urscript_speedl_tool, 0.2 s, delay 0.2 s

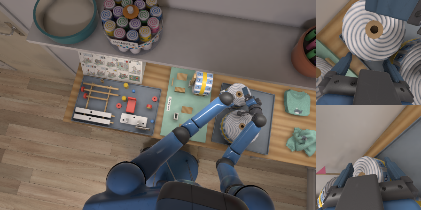R 575 1190 342, 8 54 84, 69 58 -43, 94. L 447 1223 309, 36 91 20, 41 4 -91, 94. Base. Camera 1312, 0 98 22, 100 0 0

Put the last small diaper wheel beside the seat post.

speedl(in_tool([0.004, -0.028, -0.019, 0.00, 0.00, 0.00]), a=5) # right
rq_move(0) # right
speedl(in_tool([0.021, 0.005, -0.020, 0.02, 0.01, 0.01]), a=5) # left
rq_move(0) # left
set_base([0.000, 0.000, 0.00])
